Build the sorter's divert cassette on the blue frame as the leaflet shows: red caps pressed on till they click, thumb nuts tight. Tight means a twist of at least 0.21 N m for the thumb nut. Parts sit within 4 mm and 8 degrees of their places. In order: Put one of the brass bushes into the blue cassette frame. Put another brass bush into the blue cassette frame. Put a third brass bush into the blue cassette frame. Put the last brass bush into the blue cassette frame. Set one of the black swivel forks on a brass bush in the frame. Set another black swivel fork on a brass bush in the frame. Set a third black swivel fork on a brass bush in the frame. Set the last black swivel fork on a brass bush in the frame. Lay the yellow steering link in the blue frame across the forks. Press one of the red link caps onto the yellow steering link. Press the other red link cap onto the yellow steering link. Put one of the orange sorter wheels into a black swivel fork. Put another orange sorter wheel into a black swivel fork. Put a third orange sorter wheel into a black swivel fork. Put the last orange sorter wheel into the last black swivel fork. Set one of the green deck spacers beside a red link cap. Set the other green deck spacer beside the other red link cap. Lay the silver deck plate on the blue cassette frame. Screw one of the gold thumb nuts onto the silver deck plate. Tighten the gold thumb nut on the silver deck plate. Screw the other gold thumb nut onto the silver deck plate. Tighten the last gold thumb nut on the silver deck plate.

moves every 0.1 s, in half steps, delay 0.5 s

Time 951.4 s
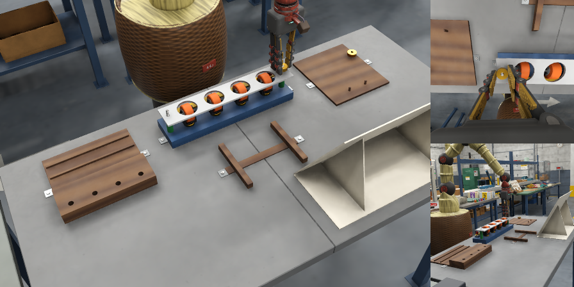C547 R539714532500600499415500448028e486569584

R496498499500612500500
R494498501500618500500
R494498501500618500500
R494498501500618500500
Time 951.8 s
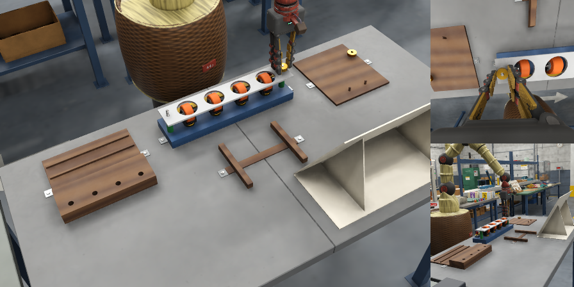C547 R539714532500600499405500470028e486569584

R494498501500616498500
R494498501500616498500
R494498501500618500500
R494498503502618500500
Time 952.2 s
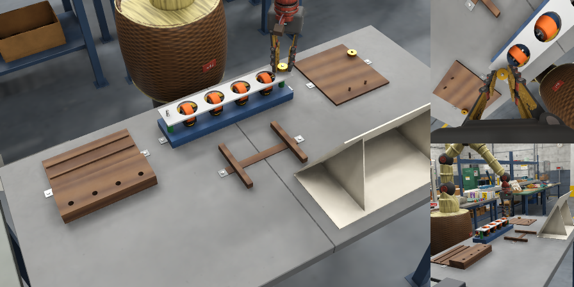C547 R539714532500600499407501538027e486569583

R494498503502618500500
R494498503502618500500
R496498503500618500500
R496498503500616500500
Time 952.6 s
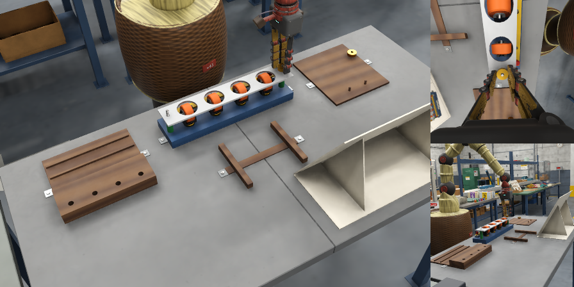C547 R539714532501600499473502596027e486569584

R496498503502616500500
R496498503502616498500
R496498503500618498500
R496498503500616498500
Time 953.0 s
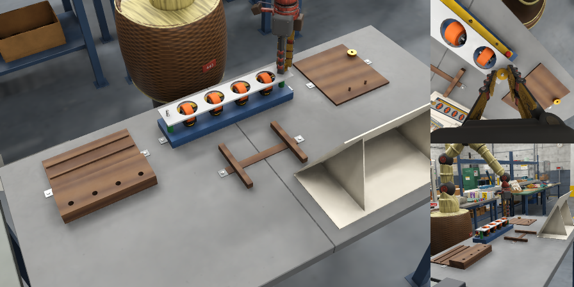C547 R539714532500600499552501586027e486569584

R496496501502616498500
R496496501502616498500
R496496501502616498500
R496496501500616498500
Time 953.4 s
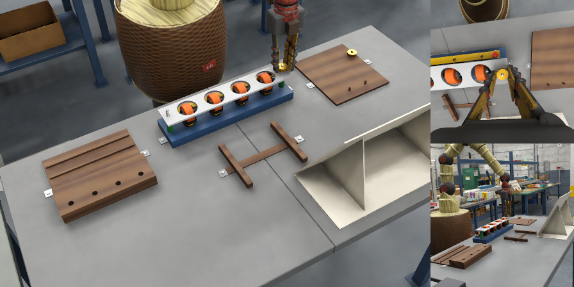C547 R539715532500600498598500521027e486569584

R496496501500616498500
R496496501500616500500
R496496501500616500500
R496496501500616500500
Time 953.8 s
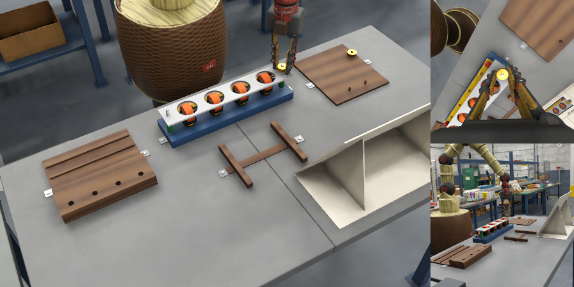C547 R539715532500600499588499452027e486569584

R496496501500616498500
R496496501500608498500
R496496501500570500500
R496496501500530500500
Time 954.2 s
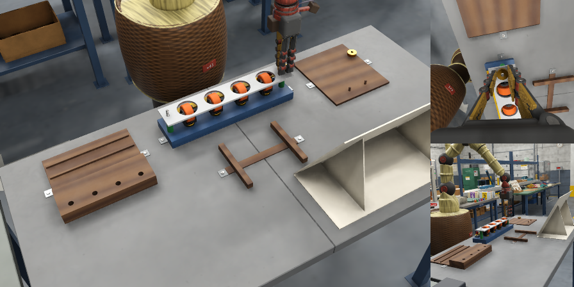C547 R539715532500600499526499403027e486569583

hold
hold
R494496501500498500511
hold
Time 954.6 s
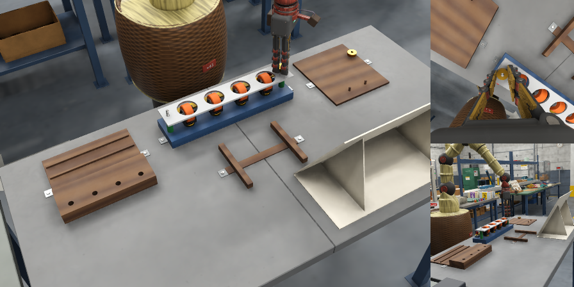C547 R539715532501600499449499414027e486569584

hold
hold
hold
hold
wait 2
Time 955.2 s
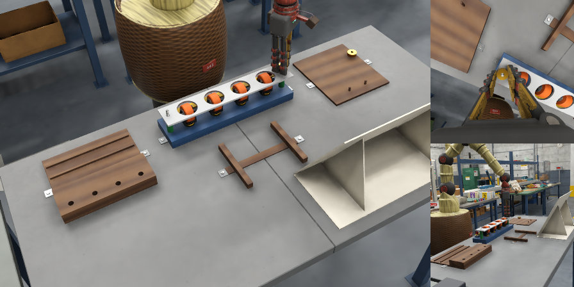C547 R539715532501600499446500416027e486569584

R500498498500492500500
R498496500500454500500
R496496501500412500500
R496496501500388500500
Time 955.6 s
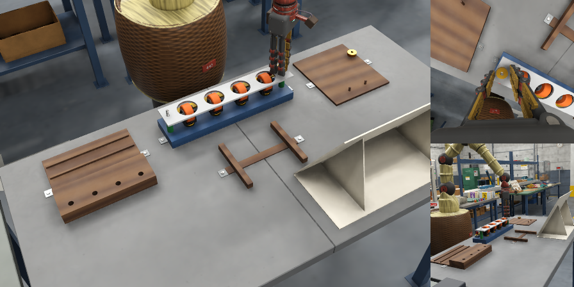C547 R538714532501600499447499415038e486569584

R498498500500382500500
R498498500500382500500
R498496500500382500500
R496496499498382500500
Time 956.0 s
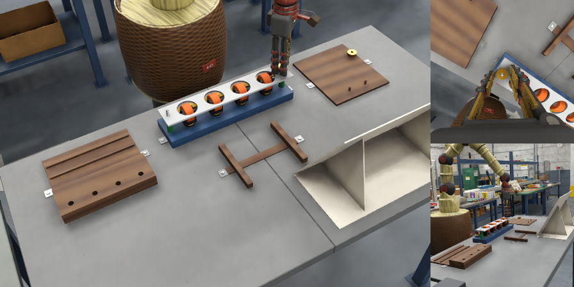C547 R539715532501600499465499406038e486569583

R496496499498380500500
R496498501500380502500
R498498500500382502500
R498498498500382500500
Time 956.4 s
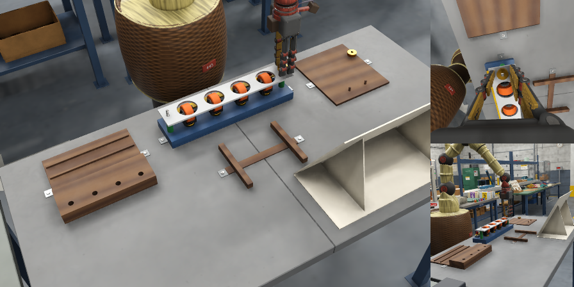C547 R539715532501600499554499416038e486569583

R498496498500382500500
R498496500500382500500
R498496500500382500500
R498498500500382500500
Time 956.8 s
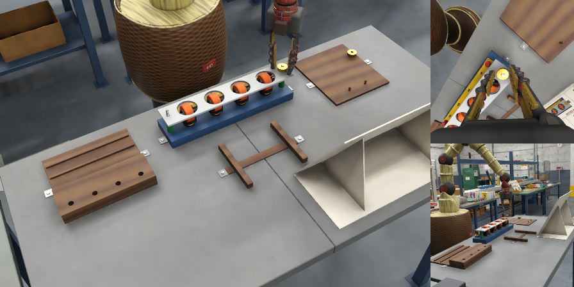C547 R539715532500600499599500483038e486569583

R498496500500382500500
R500496502500382500500
R500496502498380500500
R498498502498380500500
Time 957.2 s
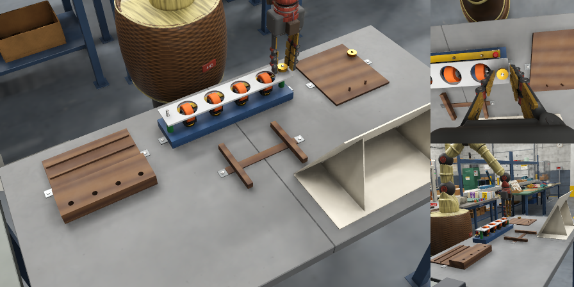C547 R539715532501600499579500562038e486569583

R496498503500382500500
R496498503500382500500
R496496503500382500500
R497496505500382500500
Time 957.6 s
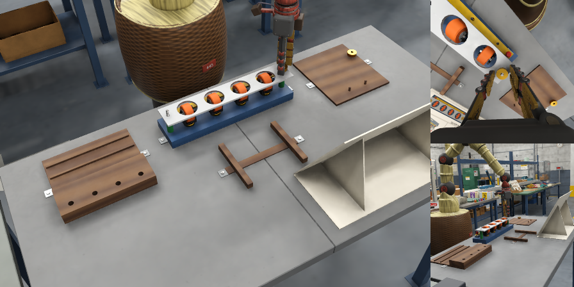C547 R539714532501600499508501600038e486569583

R497496505500382500500
R494498503498382500500
R492498501498382500500
R492496501500382500500
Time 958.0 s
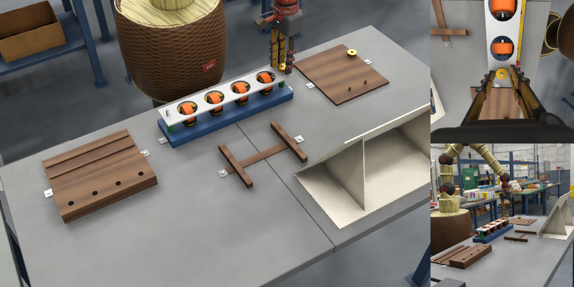C547 R539715532501600499431501573038e486569584

R494496501500388500500
R496498501500428500500
R496498501500470500500
hold
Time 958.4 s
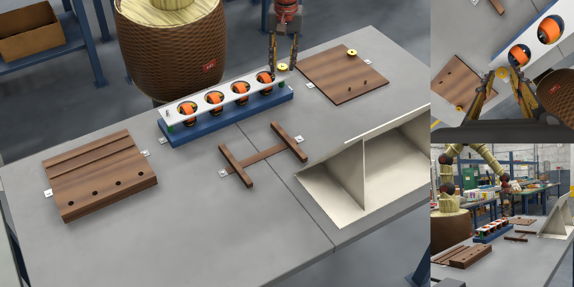C547 R538715533501600499400501498038e486569584

hold
hold
R496496501500500500479
hold
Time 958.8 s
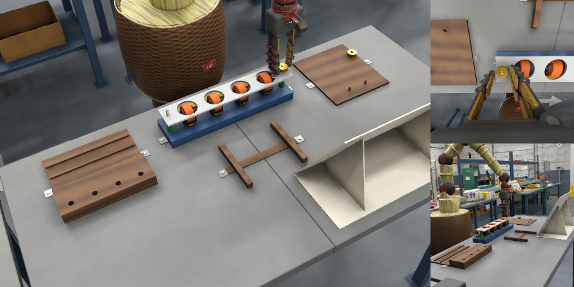C547 R538715533501600499415500448038e486569584

hold
R498498500
hold
hold
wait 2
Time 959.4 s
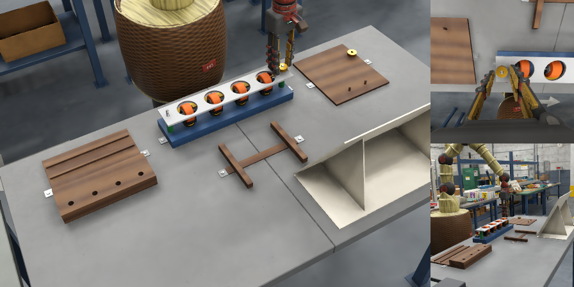C547 R538714533500600499415500448037e486569584

R498498500500526500500
R500498500500570500500
R500498500500604500500
R500498500500616500500
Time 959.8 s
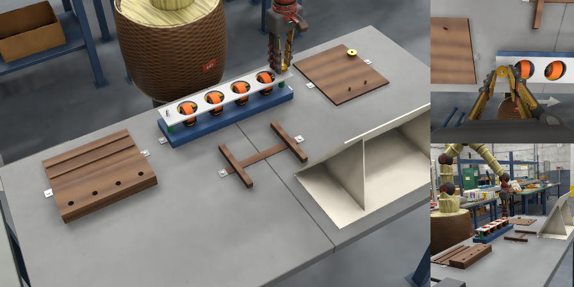C547 R538714533501600499415500447028e486569584

R500498500500618500500
R500498498500620498500
R500498498500620498500
R500496498500620500500
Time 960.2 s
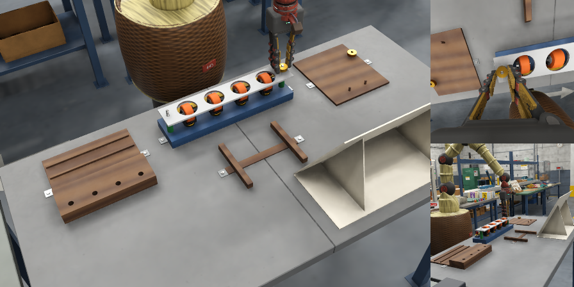C547 R539715533500600499401500486027e486569584

R497496496500618500500
R497496496500618500500
R495496497500618498500
R495496497500620498500
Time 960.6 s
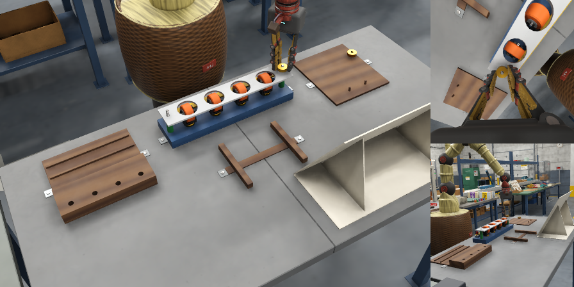C547 R540715533501600499423501564027e486569584

R495496497500620498500
R493496497502620500500
R493496497502620500500
R491496497502620500500
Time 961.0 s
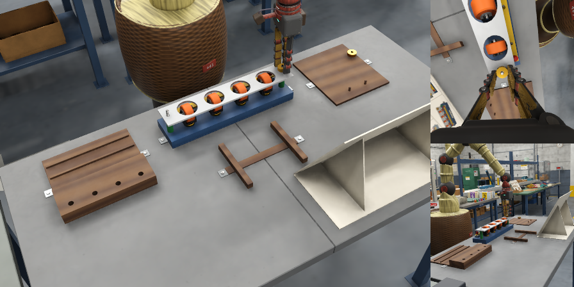C547 R540715532500600499495501600027e487569583

R488496500500622500500
R488496502500624500500
R487496508502624500500
R488498514502622500500
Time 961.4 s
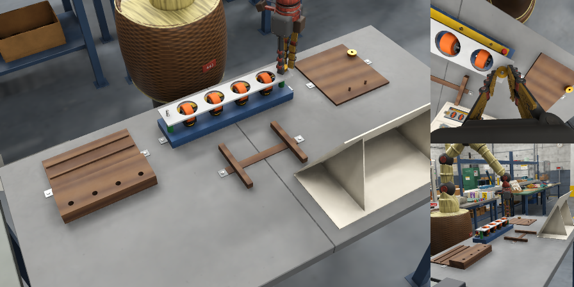C547 R540715531501600499570500572029e487570583

R492496515502620500500
R494498511504620499500
R495498509504622499500
R493498505502620498500
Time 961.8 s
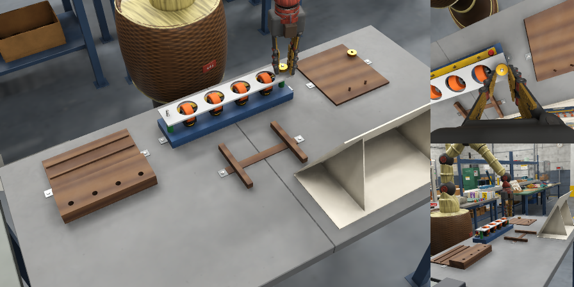C547 R539715529501600498600499496028e486569583

R495498505502620498500
R492498503502620498500
R490498503502622500500
R487498506502622502500
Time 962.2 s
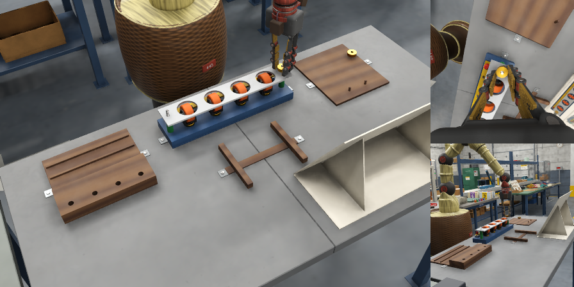C547 R538714531500600498564499423028e486569583

R481498507500598502500
R477498512500554502500
hold
hold
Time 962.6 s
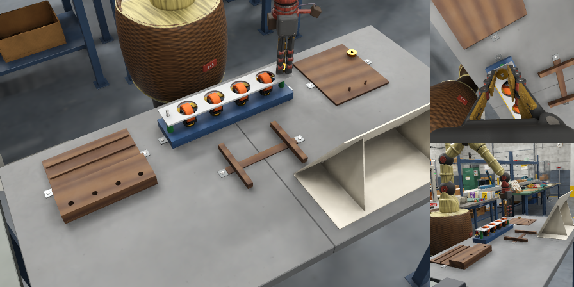C547 R540714532502600499487499401029e486569584

hold
R487498506503498506514
hold
hold
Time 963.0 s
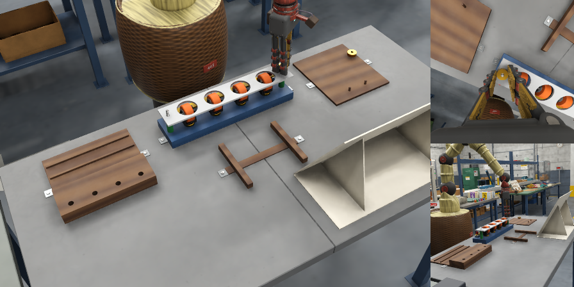C547 R539714532503600498446500416028e485568585

hold
hold
hold
hold
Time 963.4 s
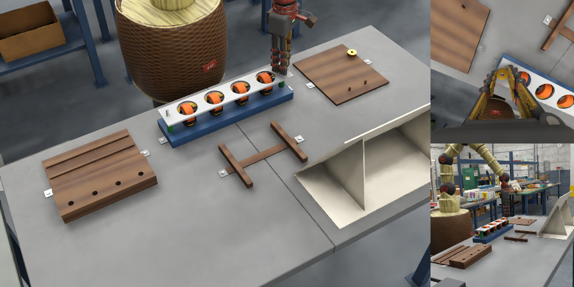C547 R539714532502600498445500416027e485569584

hold
R498492498
R496480501
R501462504500496498500
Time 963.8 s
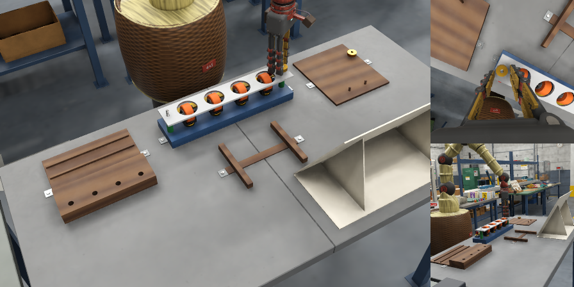C547 R537714533501600499446499416042e485569584

R507444509500486500500
R523448517500472500500
R540472526500454500500
R556500536500438500500
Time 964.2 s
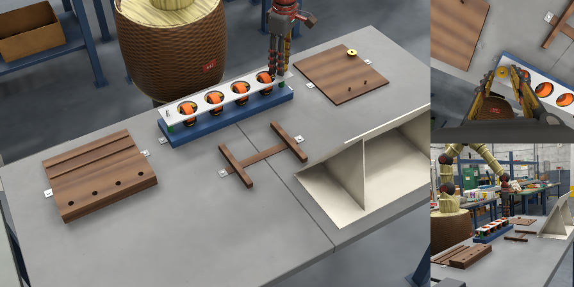C547 R538713532500600499446499416042e485568585

R567516540500426500500
R572522546502422500500
R572524548502418500500
R570524548502418500500
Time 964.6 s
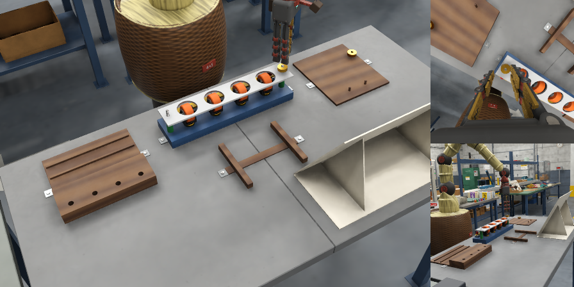C547 R542705536501600499462499407042e484566589

R570524548500418498500
R572524546502418498500
R572524546502418498500
R574524545502418498500
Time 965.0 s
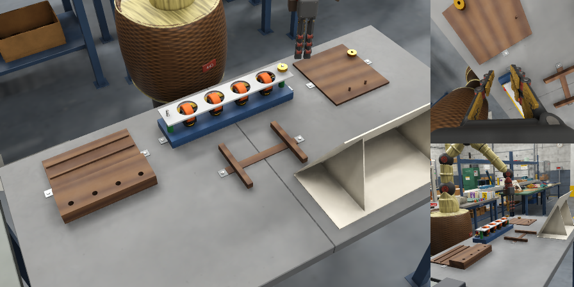C547 R557709545500600499515499401042e493569589

R574524547502418498500
R572524548502418500500
R572524546500420500500
R567524542500424498500
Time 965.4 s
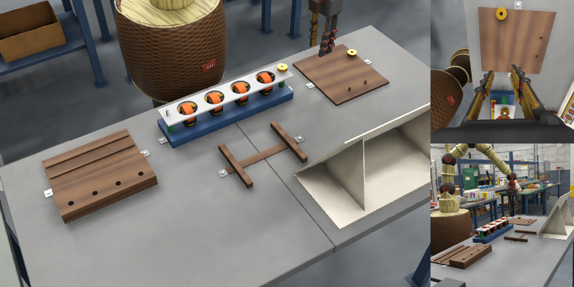C547 R572715554500600499567500426042e503574590

R561520539502432498500
R547520531502446498500
R534522523502460498500
R518524513502474498500
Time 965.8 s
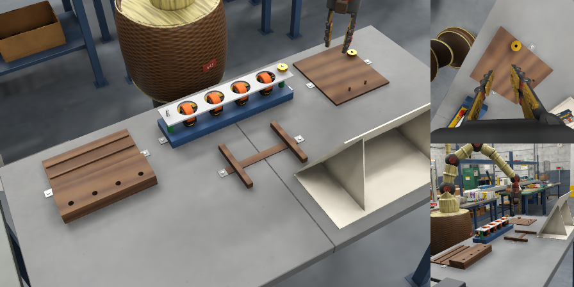C547 R587721564499600499597501474042e515580592

R507520507
R502510502
R498502500
hold
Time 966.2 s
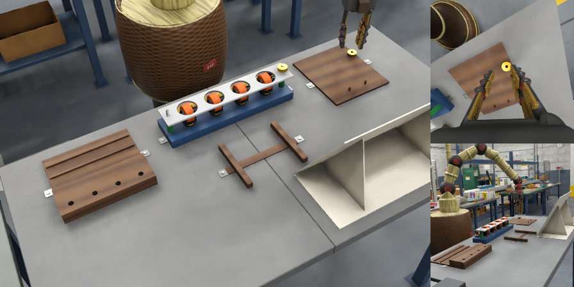C547 R598725570499600499599501511042e521585594

hold
R496502499
R496510499
R496518501500502500500
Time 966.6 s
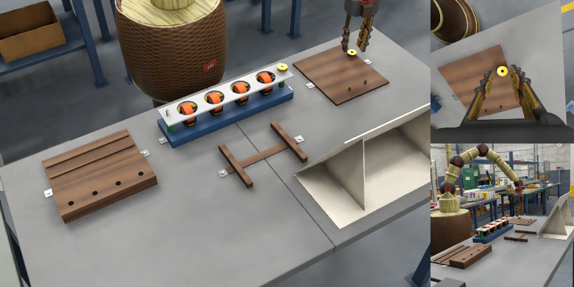C547 R600729572500600500598500519042e525588594

R498520500
R498516500
R498510500
R496502501500502498500
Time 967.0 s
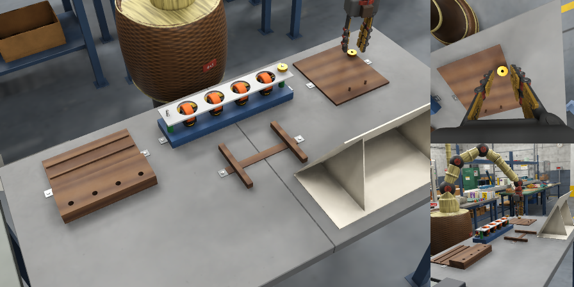C547 R599730571500600500598500519042e525588594

R496498501
hold
hold
R498496500500500500483
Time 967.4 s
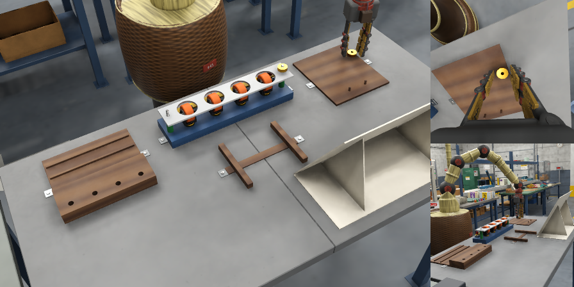C547 R600734571500600500598500518042e527591594

hold
hold
hold
hold
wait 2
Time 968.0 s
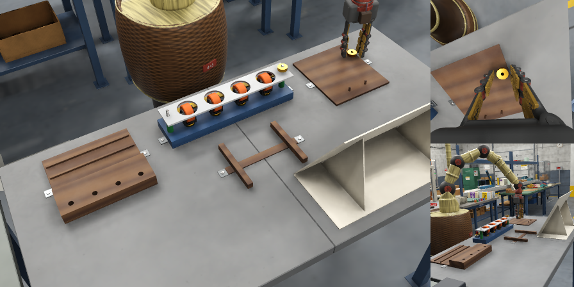C547 R600734571500600500599500517042e527591594

hold
hold
R496486501
R491474497500498500500
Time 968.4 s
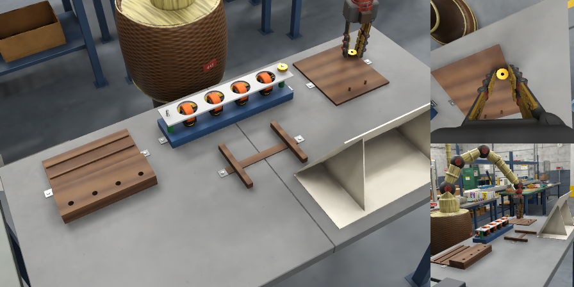C547 R600734571500600500599500517028e527591594

R480458489500492500500
R462452479500484500500
R443454468500474500500
R427460460500468500500
R418464456500464502500
R414464452498462502500
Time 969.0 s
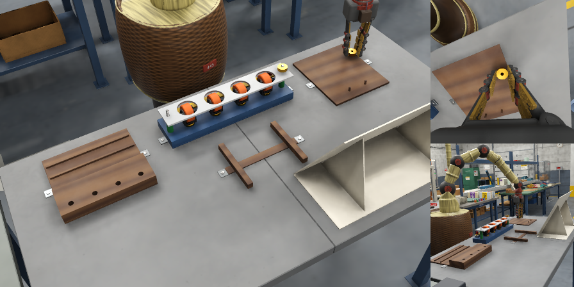C547 R599732571500600500598500518028e524588594

R412462451498462502500
R412462451500462502500
R412462451500460502500
R412464451500460502500
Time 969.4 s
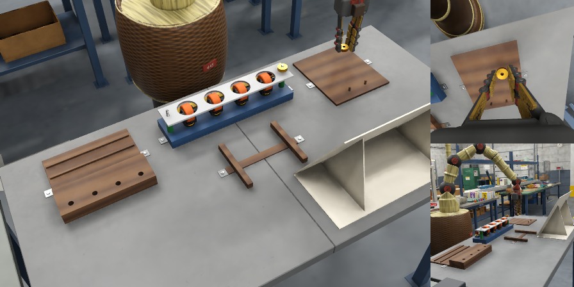C547 R587723564501600500593499536028e513580592

R412462451498460502500
R412462451498462502500
R412464451498462502500
R412470451498462502500
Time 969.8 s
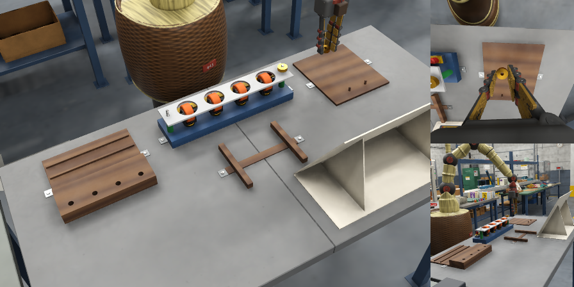C547 R570717554501600500580499560028e501573590

R412476451498460502500
R412482451500460502500
R414490450500460502500
R414494450498462502500
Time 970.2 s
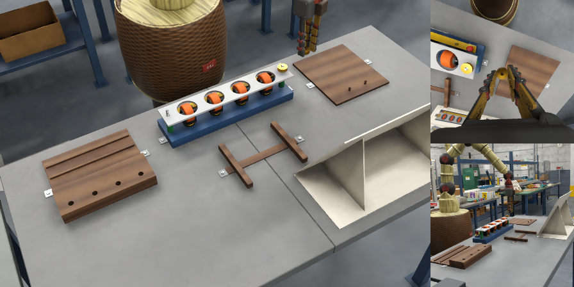C547 R553709544501600500561500579028e488567589

R412496451498462502500
R412496451498460502500
R412496451498460502500
R412496451498460502500
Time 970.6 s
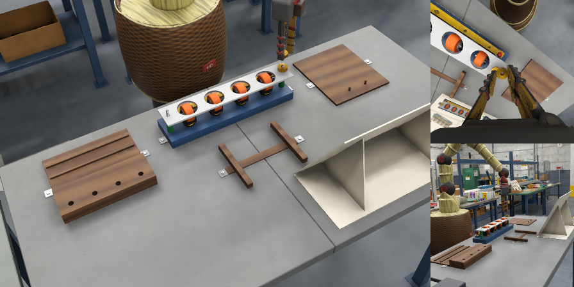C547 R535705534501600500537500593028e479565589

R412496451498462502500
R412496451498462502500
R413496448498462500500
R413496448500460500500
